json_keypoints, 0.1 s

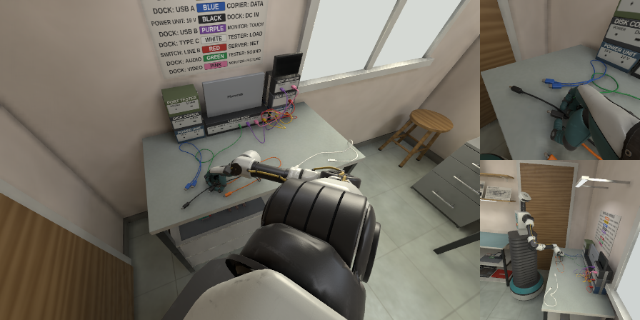R 380 -376 800, 4 50 -87, 100 -8 0, 10, tips 18 29 106, 18 65 108, 6 43 74, -10 40 66, -21 39 60. Base. Head -56 48. Camera 40 -71 1496, 36 -55 -75, -83 -56 1
{"arm": {"points": [375.3, -435.6, 904.1, 365.5, -374.6, 800.2, 395.0, -377.0, 800.2], "thumb": [17.8, 29.5, 106.4], "index": [18.1, 64.6, 107.6], "middle": [6.0, 43.4, 74.1], "ring": [-9.8, 40.2, 65.9], "little": [-21.1, 38.8, 59.6]}, "base": [0.0, 0.0, 0.000], "head": [-0.978, 0.841]}

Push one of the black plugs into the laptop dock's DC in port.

{"arm": {"points": [375.3, -435.5, 903.8, 369.2, -374.8, 799.9, 391.3, -376.6, 799.9], "thumb": [17.8, 34.5, 106.4], "index": [18.1, 59.5, 107.6], "middle": [5.7, 43.7, 73.6], "ring": [-9.8, 40.3, 65.1], "little": [-20.9, 38.8, 59.7]}}
